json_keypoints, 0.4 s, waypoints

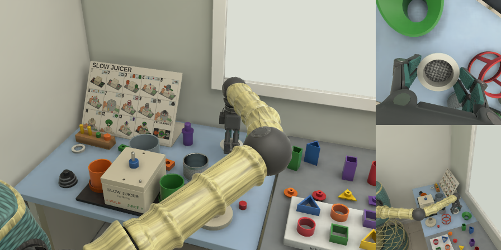R 928 -339 70, 0 0 -100, -99 -17 0, 84. Base. Camera -293 -594 926, 80 28 -53, 32 -95 -1
{"arm": {"points": [928.1, -339.0, 190.2, 979.3, -330.3, 70.2, 876.7, -348.1, 70.3]}, "base": [0.0, 0.0, 0.000]}

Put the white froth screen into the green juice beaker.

{"arm": {"points": [789.3, -279.4, 254.3, 837.3, -271.0, 134.1, 740.3, -287.9, 134.5]}}
